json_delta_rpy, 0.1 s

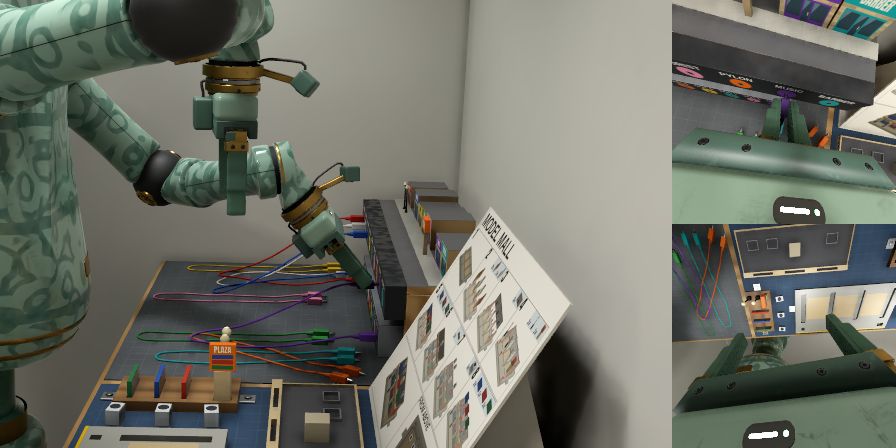R 325 -177 299, 0 0 -100, 0 -100 0, 110. L 542 70 120, 64 -9 -76, -15 -99 -1, 11. Base. Camera 222 -1349 539, 19 96 -23, 98 -18 3

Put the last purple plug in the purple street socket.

{"right": {"position": {"x": -0.3, "y": 0.0, "z": 0.1}}, "left": {"position": {"x": 4.1, "y": -0.6, "z": 0.7}, "grip": 0.00}}
